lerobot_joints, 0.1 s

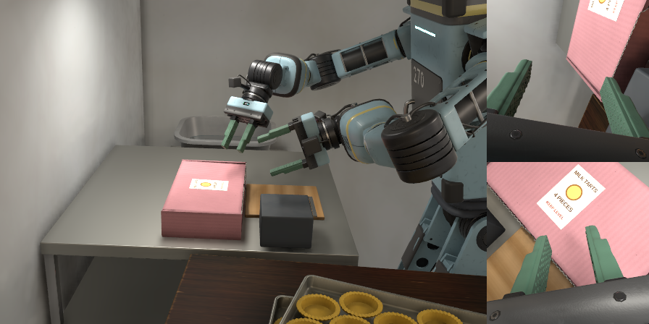R joints 71 19 -68 87 61 -59 3, 547 32 141, 35 55 -76, 85 -53 0, 37. L joints 75 48 -97 133 -7 -86 5, 461 181 172, 92 1 -38, -38 1 -92, 71. Torso joints 513. Base. Camera 494 1331 580, 2 -94 -35, -100 -3 3
{"right_j1.pos": 70.6, "right_j2.pos": 19.1, "right_j3.pos": -68.1, "right_j4.pos": 86.8, "right_j5.pos": 60.6, "right_j6.pos": -58.5, "right_j7.pos": 2.7, "right_grip.pos": 33, "left_j1.pos": 75.0, "left_j2.pos": 48.3, "left_j3.pos": -97.5, "left_j4.pos": 133.1, "left_j5.pos": -6.6, "left_j6.pos": -85.7, "left_j7.pos": 4.9, "left_grip.pos": 65, "t1.pos": 513.0, "forward.pos": 0.0, "left.pos": 0.0, "turn_left.pos": 0.0}

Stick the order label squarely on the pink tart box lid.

{"right_j1.pos": 71.0, "right_j2.pos": 23.0, "right_j3.pos": -67.0, "right_j4.pos": 92.6, "right_j5.pos": 59.5, "right_j6.pos": -61.6, "right_j7.pos": 7.7, "right_grip.pos": 38, "left_j1.pos": 76.2, "left_j2.pos": 49.4, "left_j3.pos": -98.5, "left_j4.pos": 133.8, "left_j5.pos": -6.7, "left_j6.pos": -85.3, "left_j7.pos": 5.6, "left_grip.pos": 65, "t1.pos": 512.9, "forward.pos": 0.1, "left.pos": 0.1, "turn_left.pos": 0.0}
